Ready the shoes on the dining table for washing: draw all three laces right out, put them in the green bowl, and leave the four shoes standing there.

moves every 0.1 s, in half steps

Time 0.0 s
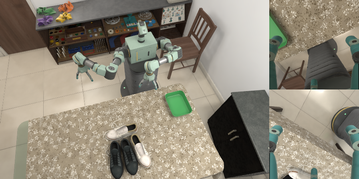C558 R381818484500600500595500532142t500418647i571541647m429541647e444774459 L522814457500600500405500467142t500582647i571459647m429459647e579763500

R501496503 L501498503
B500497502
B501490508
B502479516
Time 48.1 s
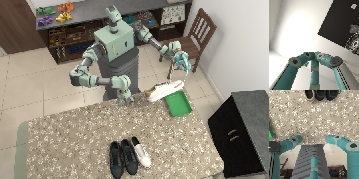C558 R474771392499600500405499532059t500462647i533519647m467519647e405713405 L573707413515480403421557476000t500507649i504498647m494499648e568778509

hold
hold
hold
hold
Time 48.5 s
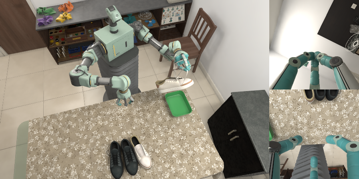C558 R474771392499600500405499532059t500462647i533519647m467519647e405713405 L573707413515480403421557476000t500507649i504498647m494499648e568778509

hold
hold
hold
hold
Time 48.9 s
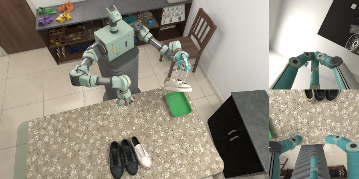C558 R475771392499600500405499532059t500462647i533519647m467519647e405713405 L573707413515480403421557476000t500507649i504498647m494499648e568777509

hold
hold
hold
hold
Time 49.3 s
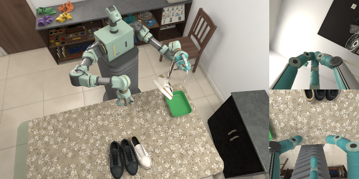C558 R474771392499600500405499532059t500462647i533519647m467519647e405713405 L573707413515480403421557476000t500507649i504498647m494499648e568778509

hold
hold
hold
hold
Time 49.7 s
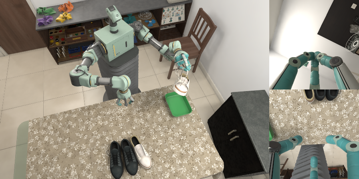C558 R475771392499600500405499532059t500462647i533519647m467519647e405713405 L573707413515480403421557476000t500507649i504498647m494499648e568778509

hold
hold
hold
hold
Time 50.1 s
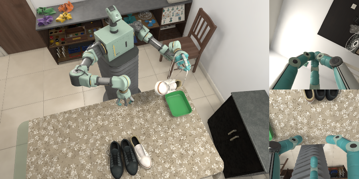C558 R474771392499600500405499532059t500462647i533519647m467519647e405713405 L573707413515480403421557476000t500507649i504498647m494499648e568778509

hold
hold
hold
hold
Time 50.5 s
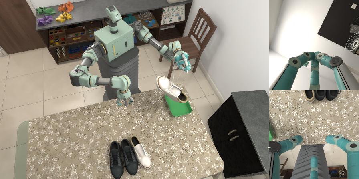C558 R474771392499600500405499532059t500462647i533519647m467519647e405713405 L573707413515479403421557476000t500507649i504498647m494499648e568778509

hold
hold
hold
hold
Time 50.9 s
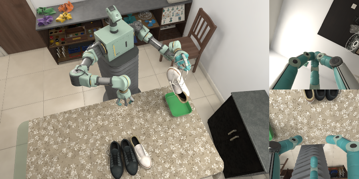C558 R474771392499600500405499532059t500462647i533519647m467519647e405713405 L573707413515479403421557476000t500507649i504498647m494499648e568778509

hold
hold
hold
hold
